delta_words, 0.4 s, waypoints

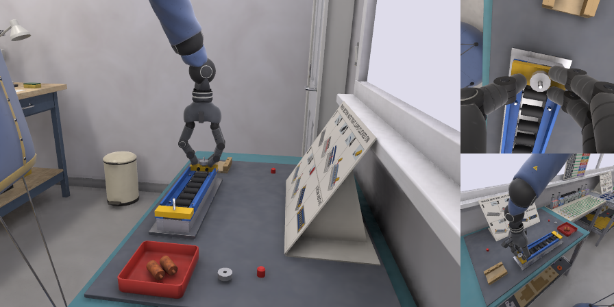R -80 352 1060, -1 100 0, 100 1 -1, 27, tips 0 -26 177, 15 24 178, -15 25 178. Base. Camera 442, 0 30 95, 100 -1 0

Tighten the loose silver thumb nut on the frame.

R away 3 cw 12 close 12t500507500i500494500m500495500 B500500500
